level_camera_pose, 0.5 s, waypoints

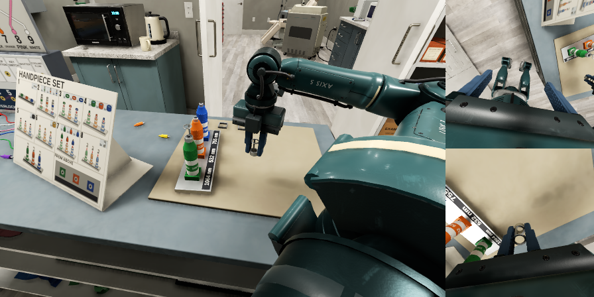R 82 331 421, 0 100 0, 89 0 -45, 21. L -241 53 129, 0 100 0, 68 0 73, 110. Base. Head -47 38. Camera 455, 0 62 79, 100 0 0
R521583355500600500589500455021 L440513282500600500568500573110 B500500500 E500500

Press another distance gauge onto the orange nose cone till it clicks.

R492568370500600500586501449000
